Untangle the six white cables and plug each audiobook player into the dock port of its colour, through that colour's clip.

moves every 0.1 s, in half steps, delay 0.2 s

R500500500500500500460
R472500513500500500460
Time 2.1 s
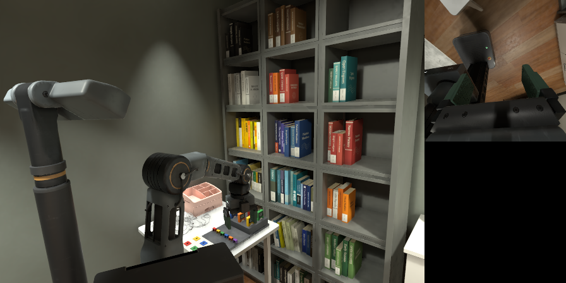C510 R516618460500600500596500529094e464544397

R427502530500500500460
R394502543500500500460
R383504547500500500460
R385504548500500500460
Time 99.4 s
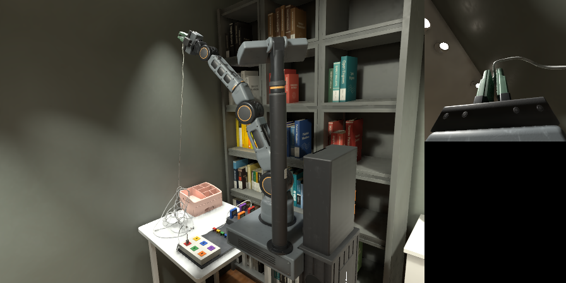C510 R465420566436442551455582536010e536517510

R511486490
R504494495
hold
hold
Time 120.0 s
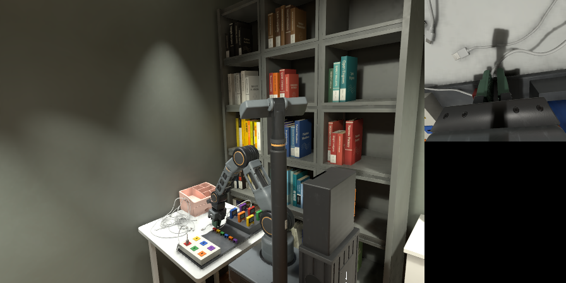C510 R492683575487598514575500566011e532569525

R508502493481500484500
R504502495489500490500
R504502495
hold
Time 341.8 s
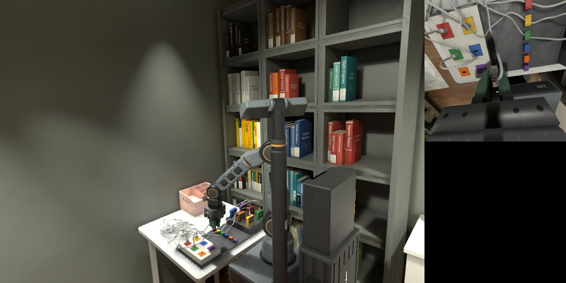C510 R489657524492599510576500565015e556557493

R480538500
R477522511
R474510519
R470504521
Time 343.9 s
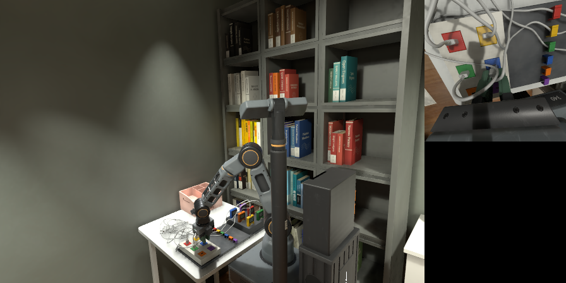C510 R477671522500596526574483564015e534561497

hold
hold
R500506500
R500510500
hold
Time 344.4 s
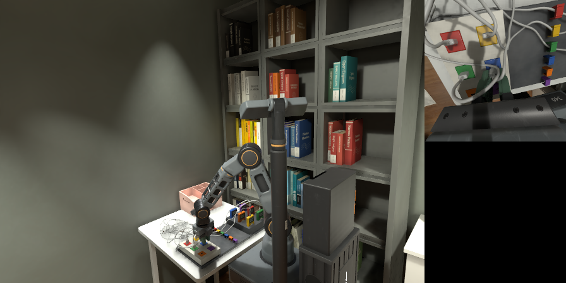C510 R476672522499596526574483565015e533561497

R500504500
hold
hold
hold
R501504498
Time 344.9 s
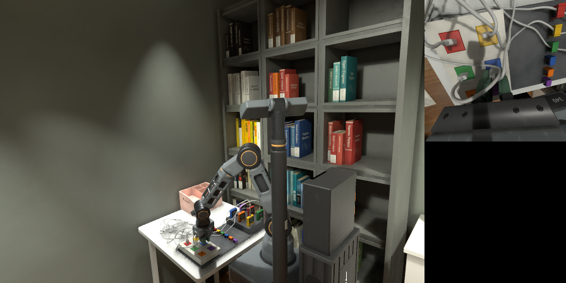C510 R477673522499596527575483564015e532561497

R503504497
hold
R504504495
hold
hold
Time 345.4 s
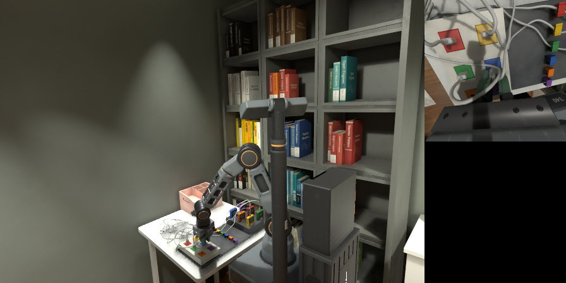C510 R477673522499596527574483565015e532561497

R501502498
R499502497
R496504498
hold
R496504500494500508500
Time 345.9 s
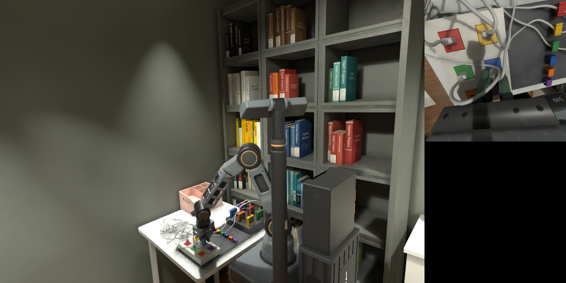C510 R477673522499596527575483564015e532561497

R497504501487500514500
R499502502484500519500
R500502500485500517500
R500500500490500513500
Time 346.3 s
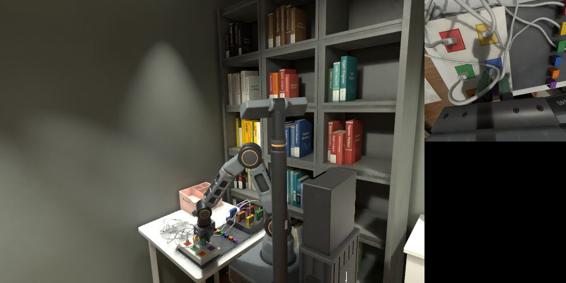C510 R477674522494598521575491565015e533561498

hold
hold
hold
R498504499
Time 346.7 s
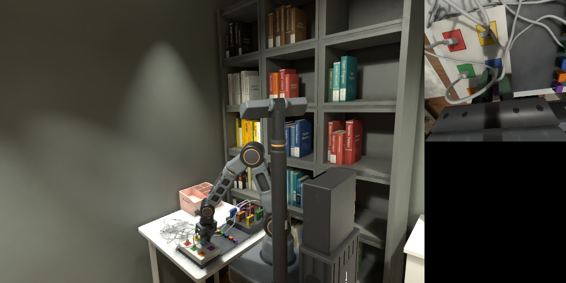C510 R477674522487598515576500565015e536560499

R498508499
R498510499500498500500
R498514499
R498518499
R501518498
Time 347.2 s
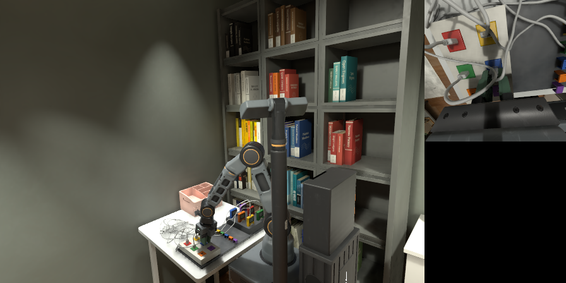C510 R477674522487598516576500565015e536560499

R501520498
R501520498
hold
hold
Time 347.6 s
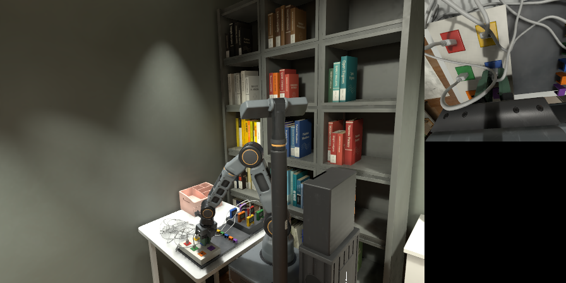C510 R477676523486598516576500565015e534561499

R501512498
R501506498
R500502500
R500498500
hold
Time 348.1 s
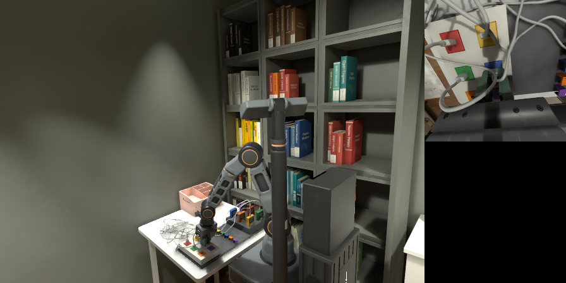C510 R477676523486598516576500565015e534561499

hold
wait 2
R500500500500500500515
hold
hold
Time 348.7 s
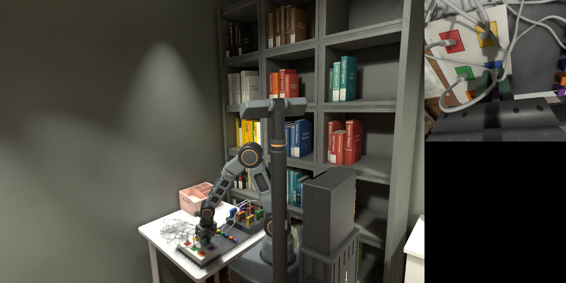C510 R477676523487598515575500566015e534561499

hold
hold
hold
hold
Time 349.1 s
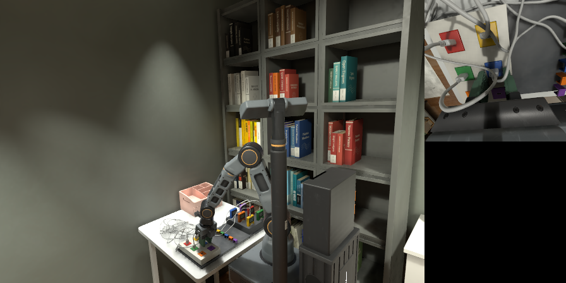C510 R477676523487598515575500566030e534561499

hold
R499460502
R499420502
R500398500
R498404504500500500488
R485422528
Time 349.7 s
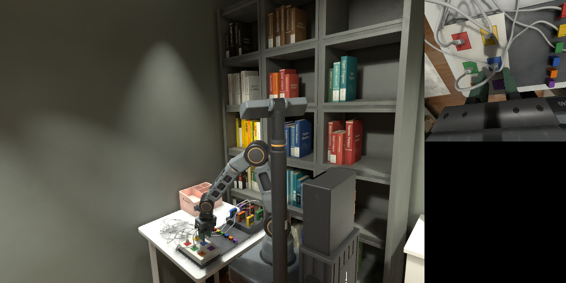C510 R477665523487598515575500566030e540559497

R471446557498502499500
R455470587495506496500
R448484604495510496500
R442490610494512495500
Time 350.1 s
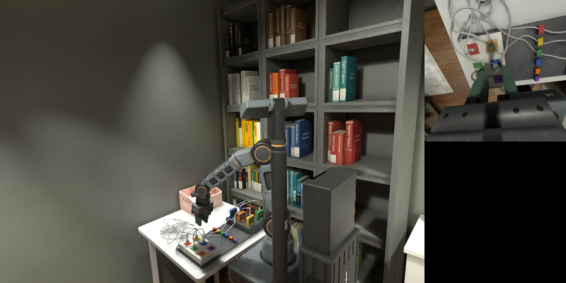C510 R473651531487598514576500565025e548558496

R442492612494510495500
R443496613494510495500
R446504607494512495500
R453526591492512494500
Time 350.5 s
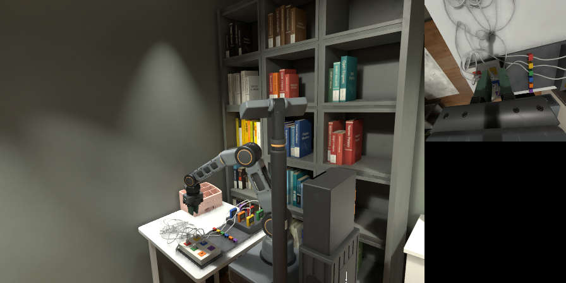C510 R459648556493599509581500558018e529565510

R462554573492510494500
R475586550494510495500
R484608534493512497500
R487612523495510497500
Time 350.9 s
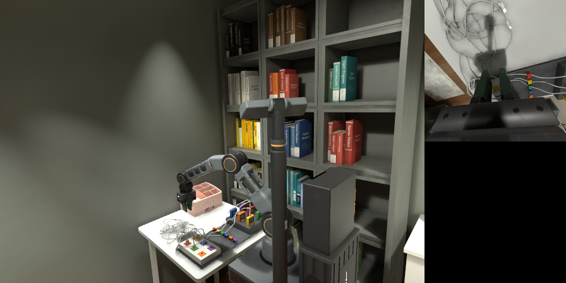C510 R451658572498600503585500552018e516577523

R489600519496506498500
R492572512
R497544507500502500500
R498518504
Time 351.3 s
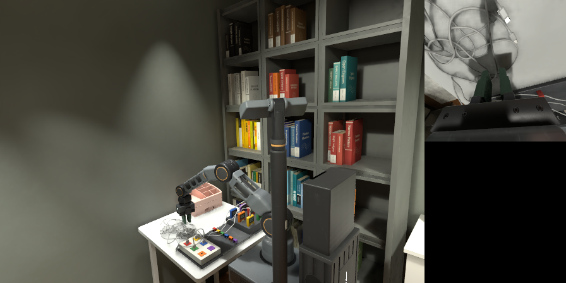C510 R449677576500600500588500548018e510587529

R500506500500500500500
hold
hold
hold
R504516502
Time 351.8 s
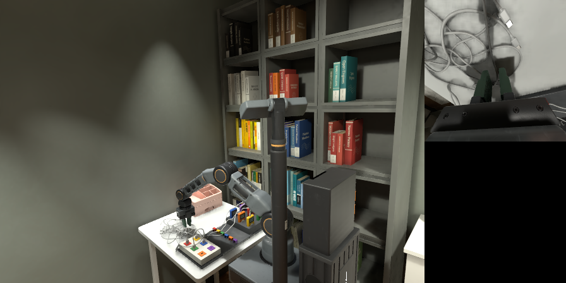C510 R449681576500600500588500547018e508590531

R505534503
R505540503
R502530501
R500516500
hold
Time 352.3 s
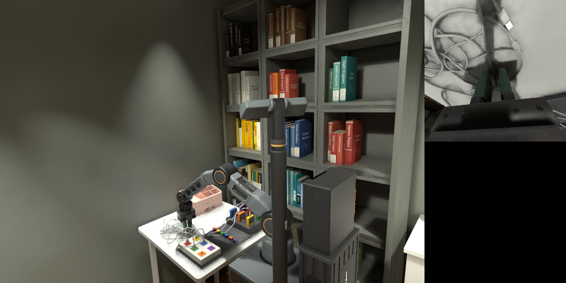C510 R450686577500600500588500547018e507592532

hold
R500500500500500500492
hold
hold
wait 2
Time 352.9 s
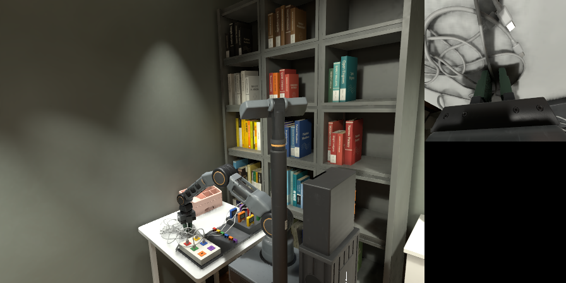C510 R450688577500600500588500547018e507593532

R500500500500500500495
hold
R500500500500500500497
hold
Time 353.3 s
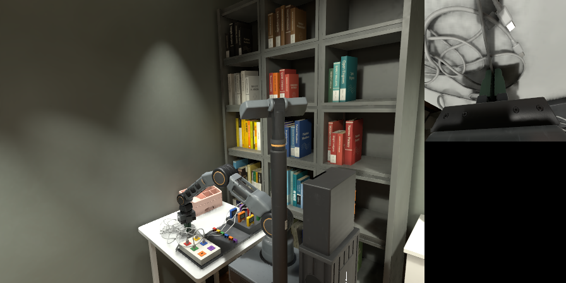C510 R450688577500600500588500547004e507593532

hold
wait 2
R507476508500496500500
R516454514500492500500
R526448521500492500500
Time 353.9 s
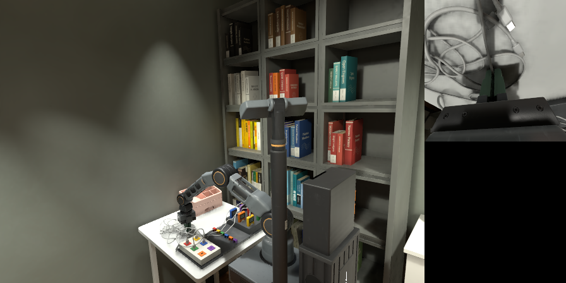C510 R450688577500600500588500547003e507593532

R532462526500492500500
R541478535500492500500
R547488537500490500500
R550494541500490500500
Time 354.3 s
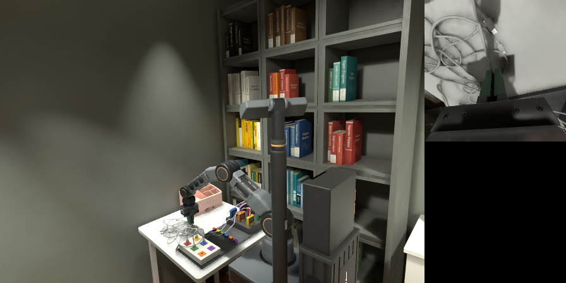C510 R455679581500600500585500553003e511588533

R550496541501492498500
R550496541501492498500
R550496541500492500500
R550494541500492500500
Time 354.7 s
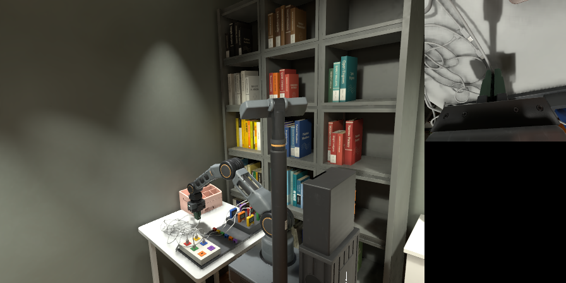C510 R465678590500600500581500558003e516586536

R550496539500492500500
R548496535500490500500
R538496531500492500500
R526498521
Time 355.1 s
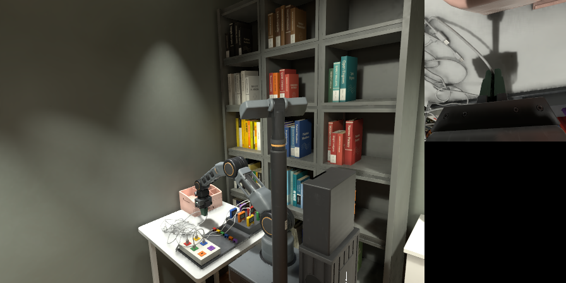C510 R476677598500600500578500563003e521586539

R515500511
hold
hold
hold
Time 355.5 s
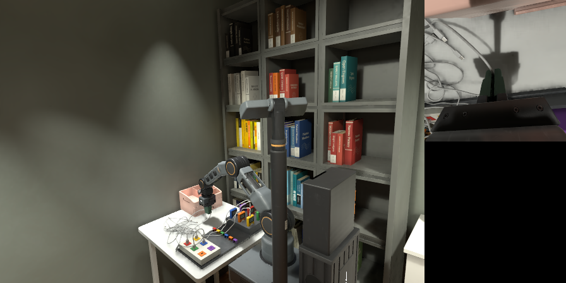C510 R481676602500600500576500565003e524586541

hold
hold
hold
hold
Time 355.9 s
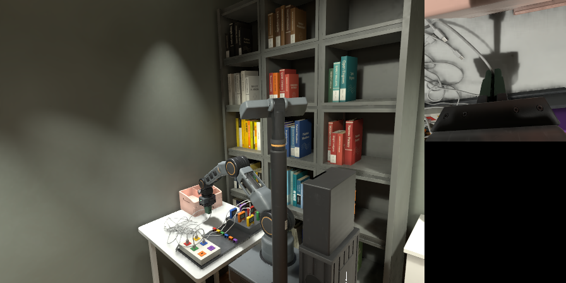C510 R481676602500600500576500565003e524586541

R516492514
R530486525
R540482532
R539484529
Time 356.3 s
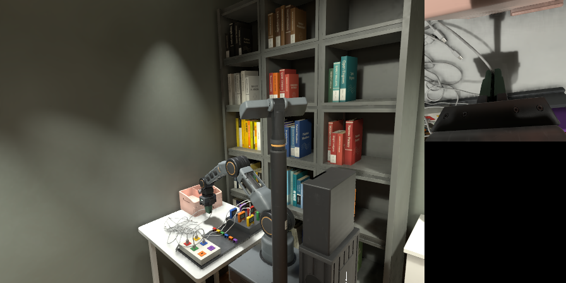C510 R482675604500600500576500565003e524586542

R538484528
R537484530
R538484531
R538484531
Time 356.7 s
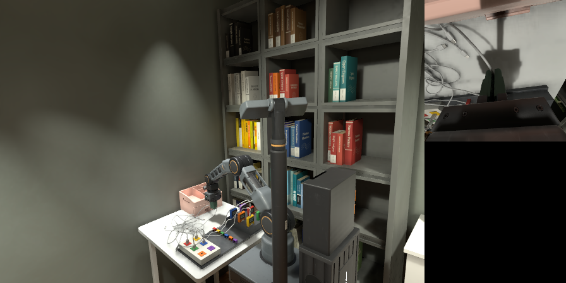C510 R490672610500600500576500565003e528585544

R539484529
R538484528
R537484530
R537484530
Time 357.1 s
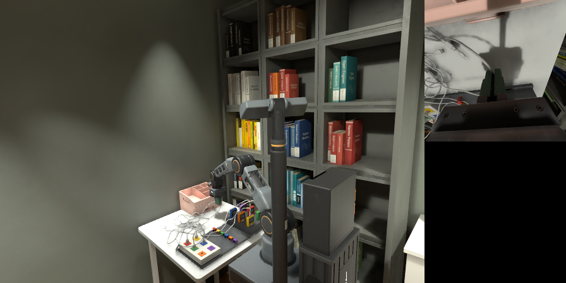C510 R498668617500600500576500565003e532585546

R534486527
R529488522
R519490516
R513494510
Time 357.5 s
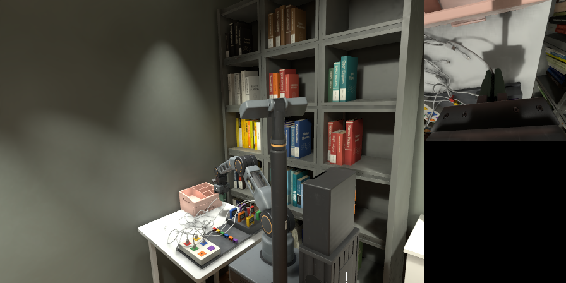C510 R506665622500600500576500565003e536586548

hold
hold
hold
hold
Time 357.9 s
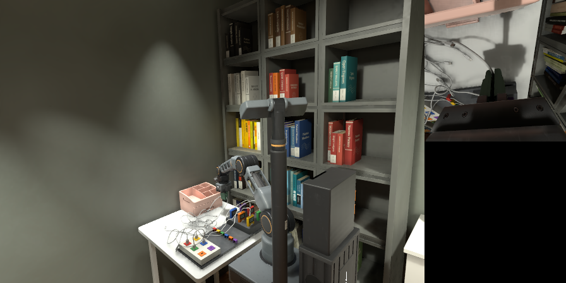C510 R508664624500600500576500565003e537587549

hold
hold
hold
R509482504
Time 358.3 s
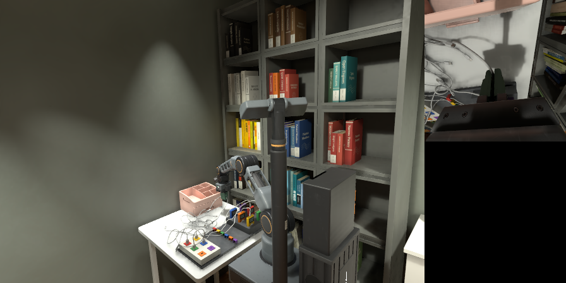C510 R508664624500600500576500565003e537587549

R518466508
R526458510
R524460509
R524460509
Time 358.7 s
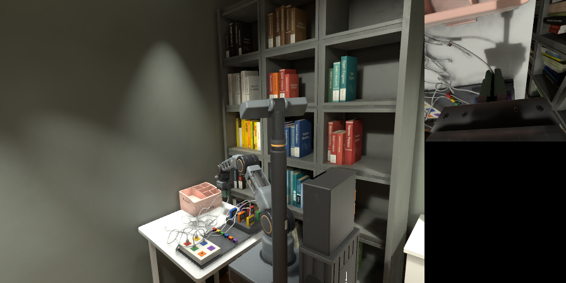C510 R510660625500600500576500565003e538586549

R524460511
R524460511
R522460510
R523460508
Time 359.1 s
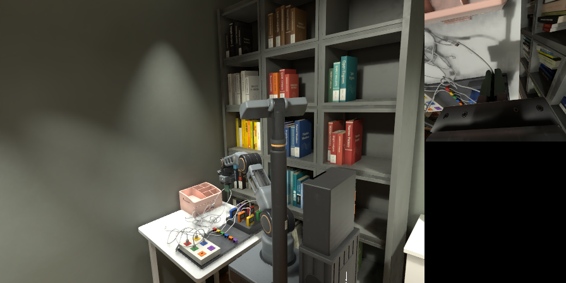C510 R515652627500600500576500565003e541584548

R524462509
R523464508
R518468508
R513478506
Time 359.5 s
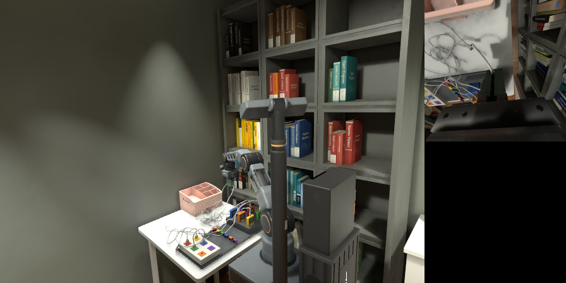C510 R520644629500600500576500565003e543583548

R507488503
R504494502
hold
hold
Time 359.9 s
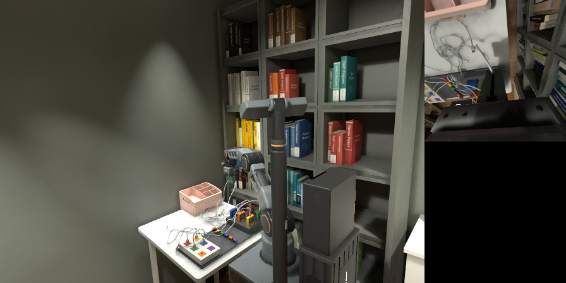C510 R522640630500600500576500565003e544583548

hold
hold
hold
R494486508508502506500
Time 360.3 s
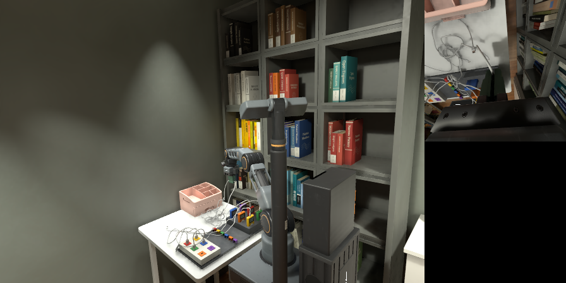C510 R522639630500600500576500565003e544583548

R487472518518504513500
R485462522523506517500
R485464522523506517500
R485466524521506516500
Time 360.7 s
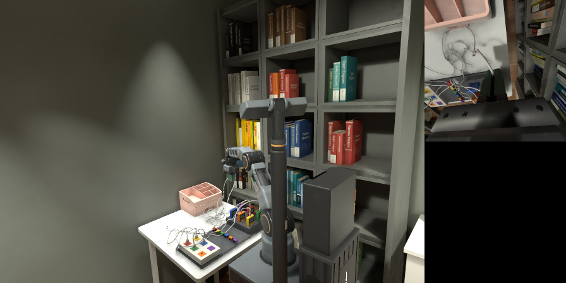C510 R521636633494599508577499564003e545581547

R485466522521506516500
R488470521521506516500
R490474517519504516500
R493482510511502510500
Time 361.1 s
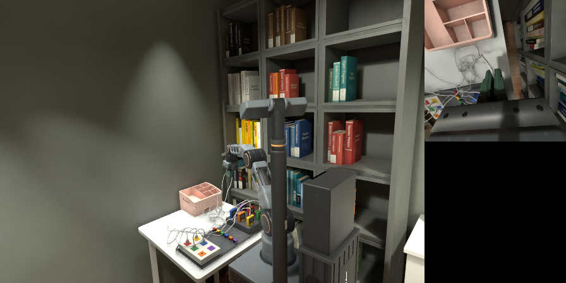C510 R518629637483596524580500560003e546578544

R497490507
R498494504
hold
hold
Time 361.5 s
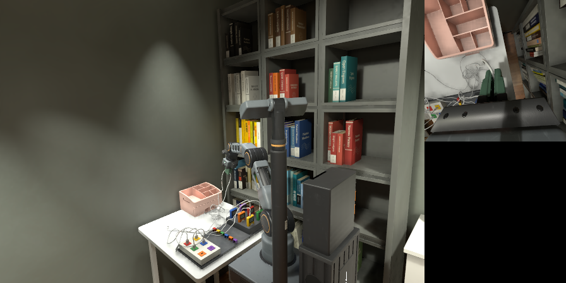C510 R516625639478593530581500559003e547576542

hold
hold
hold
hold
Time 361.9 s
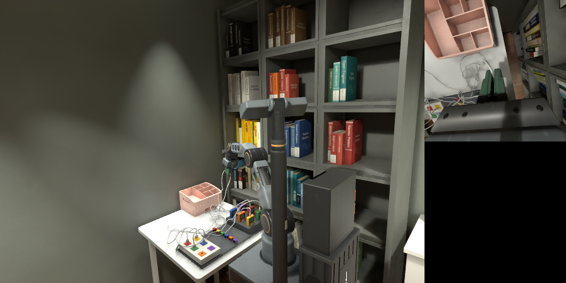C510 R516625639478593530581500559003e547576542

hold
hold
hold
hold
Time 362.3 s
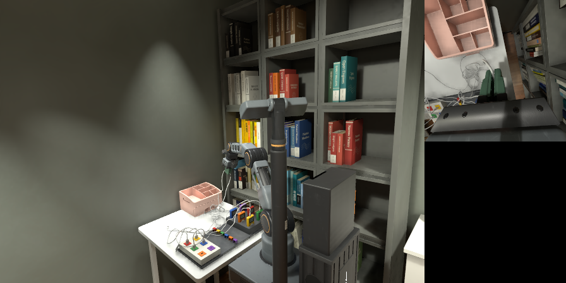C510 R516625639478593530581500559003e547576542

hold
hold
R502490505505504503500
R505478513511508505500
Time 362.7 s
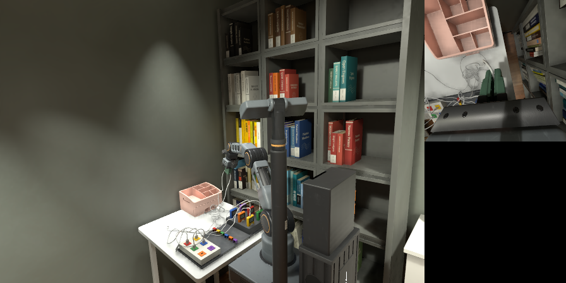C510 R516625639478593530581500559003e547576542

R507472514512508508500
R506472516512508508500
R504476515512508508500
R502476514512510508500
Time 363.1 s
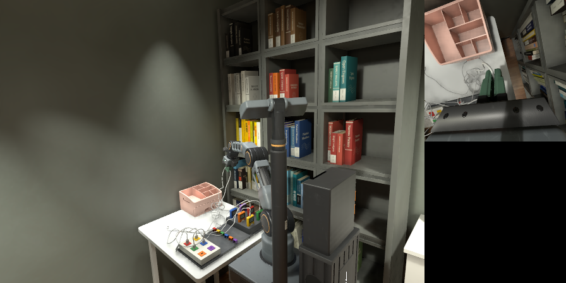C510 R517620642476589538584500554003e548575540

R503478512510508507500
R504480511511508505500
R503486508
R502492505
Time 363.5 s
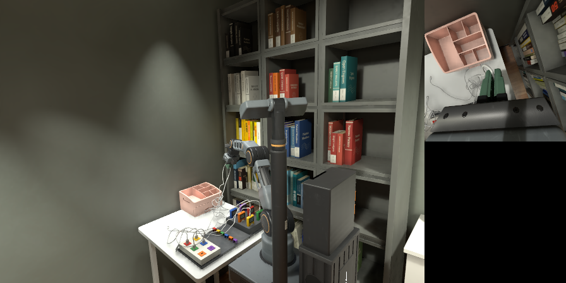C510 R518616645474585545587500550003e549573539

R501496503
hold
R500498500
hold
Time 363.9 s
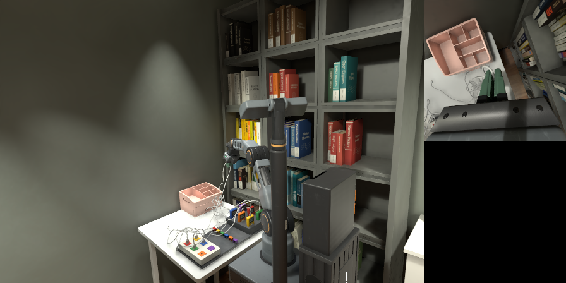C510 R518615645474584548588500548003e549573539

hold
hold
R500498500502500501500
R502492505503502503500
